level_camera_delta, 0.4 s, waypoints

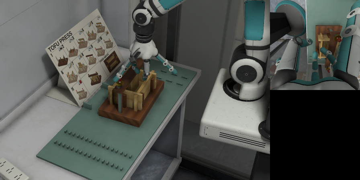R 33 915 1291, 0 100 0, -22 0 98, 34, tips 0 -25 147, 112 -36 130, 15 21 146, -15 21 147, -113 -36 129. Base. Camera 1960, 0 61 79, 100 0 0

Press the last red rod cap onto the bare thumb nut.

done
